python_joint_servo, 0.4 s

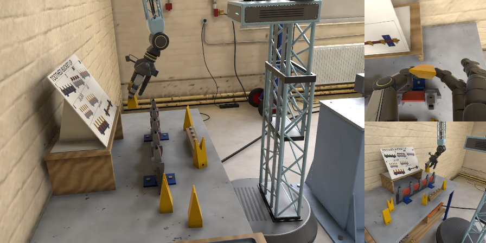R joints -5 61 -6 126 -13 -39 109, 644 17 219, 51 9 -86, -2 -99 -11, 36, tips 0 -31 175, 30 95 176, 0 28 178, -30 97 176. Torso joints 831. Camera 425 1503 660, -1 -93 -37, -100 2 -4
arm.servo_j([-0.080, 1.059, -0.099, 2.206, -0.234, -0.676, 1.902])
arm.gripper.move(0.036)
arm.move_thumb(0.000, -0.031, 0.175)
arm.move_index(0.030, 0.095, 0.176)
arm.move_middle(0.000, 0.028, 0.178)
arm.move_ring(-0.030, 0.097, 0.176)
torso.move(0.831)

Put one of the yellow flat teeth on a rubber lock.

arm.servo_j([-0.233, 0.979, -0.092, 2.362, -0.136, -0.740, 1.852])
arm.gripper.move(0.021)
arm.move_thumb(0.000, -0.005, 0.165)
arm.move_middle(0.000, -0.013, 0.158)
